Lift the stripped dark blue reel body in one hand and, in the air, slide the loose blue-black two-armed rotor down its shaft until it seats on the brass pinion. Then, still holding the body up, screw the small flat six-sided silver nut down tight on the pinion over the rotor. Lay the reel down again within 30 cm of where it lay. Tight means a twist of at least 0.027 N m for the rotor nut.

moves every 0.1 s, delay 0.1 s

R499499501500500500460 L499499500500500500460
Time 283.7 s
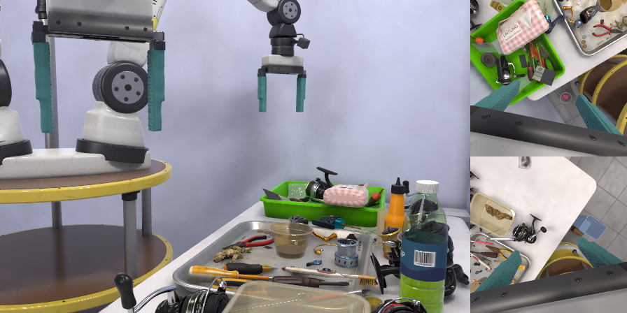C506 R461504376500600500409500460110e398408431 L535500554500600500409500460110e462392525

R506503511501494499460 L503507492500490500460
R518510528504484498460 L511519478499475501460
R526514539505478497500 L516527469499466501500
R527514542505476496460 L517529466499463501500
R526514542505476496500 L516528466499463501460
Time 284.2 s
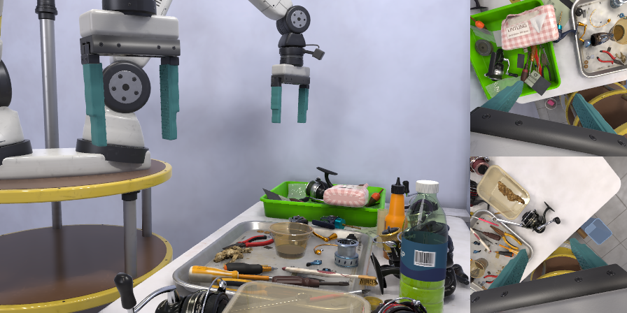C506 R472509391503600507425507435065e401410431 L542511542498600499436498423076e470396526

R526514542505477496500 L516528467500463501460
R527514542505477495500 L516529467500463501463
R527514541505477494500 L516528467500463502500
R527514541505477493500 L517528467500463502500
R527514541505477493500 L517528466500463502500
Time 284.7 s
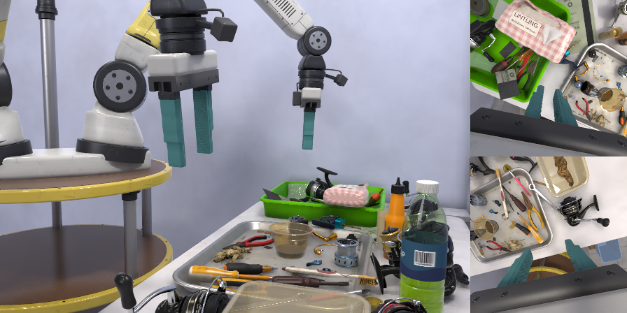C506 R488518413507598518461519410065e407415430 L551527523495600497501497400021e486403522

R527514541504477493500 L516528468500463502500
R527513542504477492500 L515528469500463502500
R526513542504478491500 L512530474501463502500e526521485
R526514541504478491500 L507533481501463502500
R527514541503478491500 L504536489501463502500
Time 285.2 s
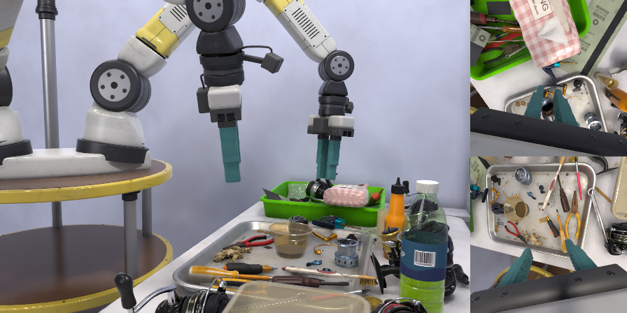C506 R505527438511595530511529405065e417423428 L559546507493600495571501430021e501414513

R527513541503478490500 L500537495501463503500
R527513542503478489500 L498527499501473502500
R527514541503478489500 L498511500500488500500
R526513541503479489500
R526513541503479488500
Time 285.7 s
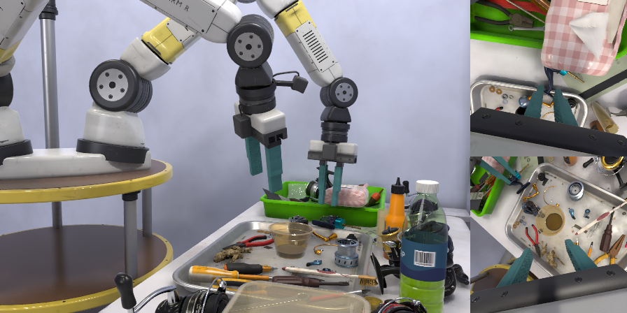C506 R519534458514591539550527418065e429436428 L559556506492599493590504456021e507421509

R527514541502479487500
R526515540502480487500
R522518536502480487500
R518523529502480486500
R512529521502481485500 L499499500
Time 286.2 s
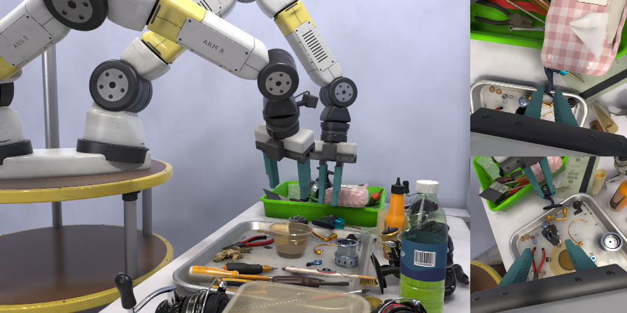C506 R533544478518585549583514446065e440453430 L559556506493599493590504456021e507421509

R506535514501481485500
R502527508501486489500
R500512503501494495500
hold
hold
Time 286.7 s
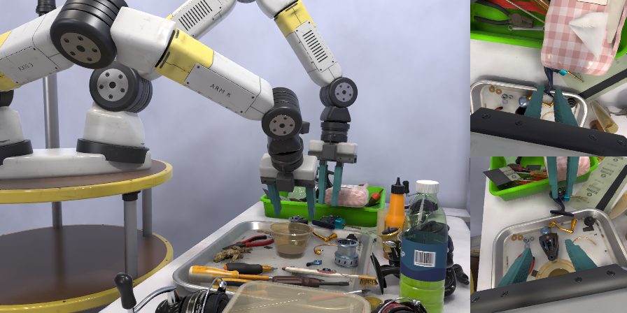C506 R535555482520582554593501465065e442464427 L559556506493599493590504456021e507421509

hold
hold
hold
R497498501 L498498500
hold
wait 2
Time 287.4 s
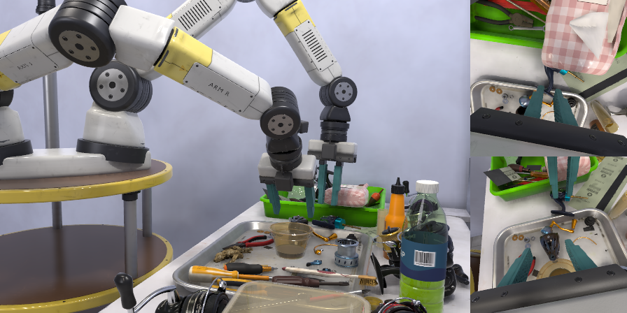C506 R535555482520582554593501464065e442464427 L559556506493599493590504456021e506420509

L500512501497500500500
L501524501493500501500
L500525501494500501500
L499520499
L497517497
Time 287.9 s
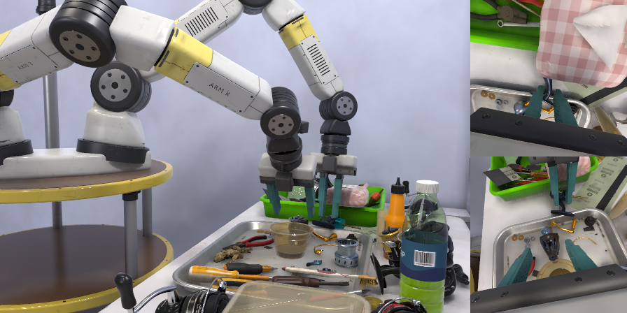C506 R535555482520582554593501464065e442464427 L559566506491599486590502456021e512428514

L497515498
L498509499
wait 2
L499499501500500500479
R499499500 L499499501
hold
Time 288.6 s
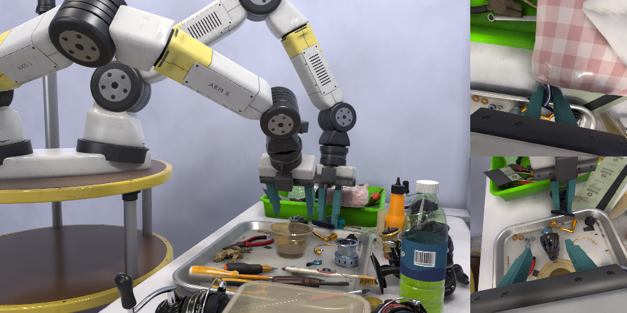C506 R535555482520582554593501464065e442464427 L559570505491599486590502456020e514430514

hold
hold
hold
L499498500
L499491500
L498485499
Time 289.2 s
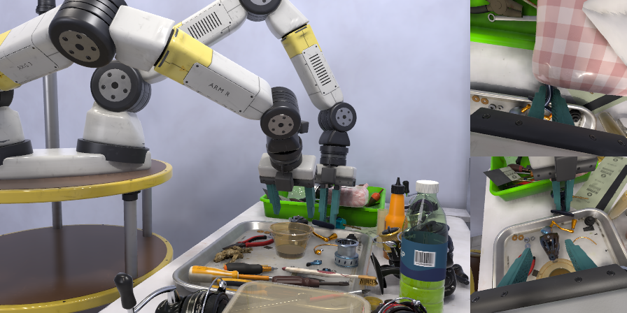C506 R535555482520582554593501464065e442464427 L559568505491599486590502456014e514430514

L496485492
L493487485
L493482484
L494474488
L495464495499502500500
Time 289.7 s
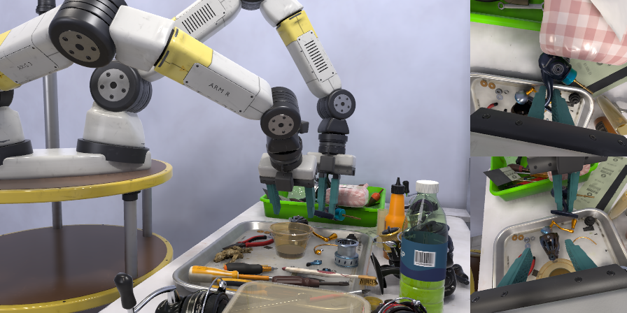C506 R535555482520582554593501464065e442464427 L556560499492599486590502456014e508422510

L494456503497505502500
L489453511493512504500
L483455517489519506500
L477462525487522506500
L472469531485523505500e491496532
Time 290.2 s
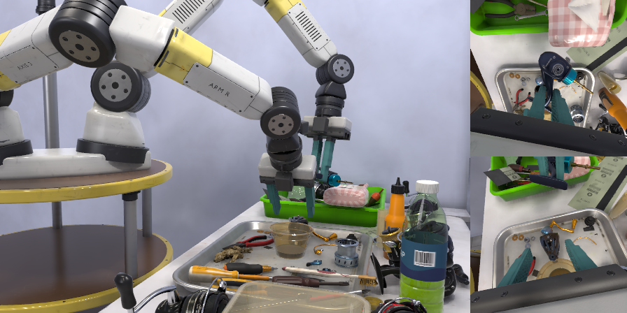C506 R535555482520582554593501464065e442464427 L548535507478594474572498431013e498412519

L469474535484522505500
L468476537484521504500
L468478537483521503500
L468478538482521503500
L468478538481520503500
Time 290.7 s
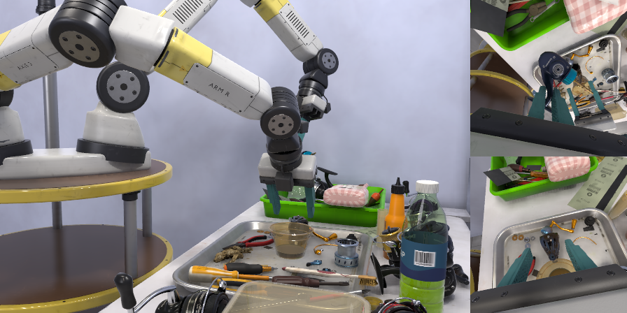C506 R535555482520582554593501464065e442464427 L533524525461583460544479413013e494411534

L468478537480519502500
L467477537479518500500
L467477538479518500500
L468477538479517500500e497512529
L471479535479514499500
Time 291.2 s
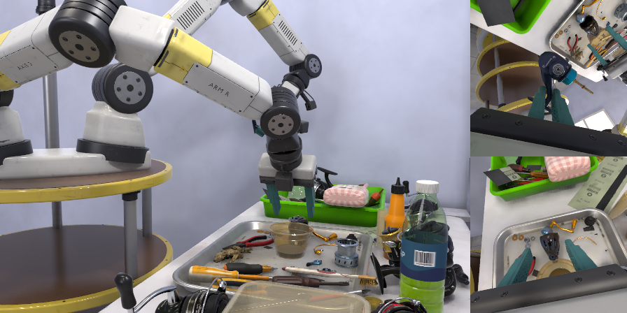C506 R535555482520582554593501464065e442464427 L515510548443562446512442420013e491415548

L481487522487508499500
L493495507496503500500
hold
hold
hold
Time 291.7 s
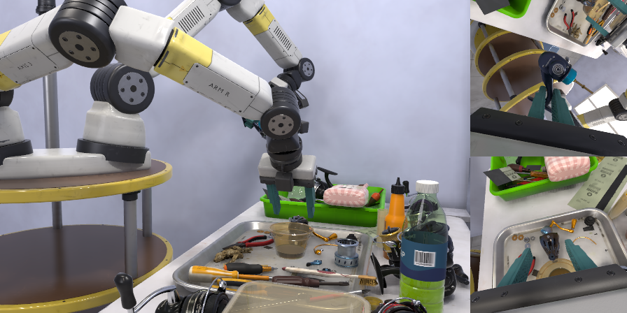C506 R535555482520582554593501464065e442464427 L512508551440558445508436424013e491417553

L499500501499500500500
R501504504499500499500
R504513509498500499500 L499499500
R505519513498500500500
R505518512
R504516511
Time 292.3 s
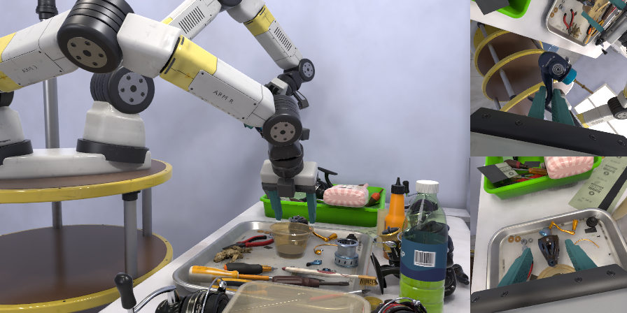C506 R537561486520583552594500465065e446468432 L512508551440558444508435424013e491418553

R503514510
R502514510
R503513509
R501510507
hold
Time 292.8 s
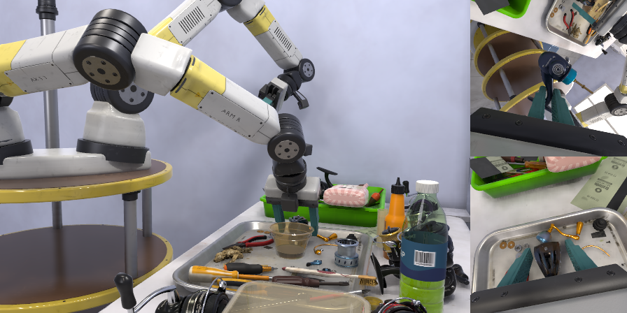C506 R539569491520583552594500465065e449474435 L512508551440558444508435424013e491418553

R499500501
hold
hold
R499499500499500500460
R499499500499500500460
R499498501500500500460
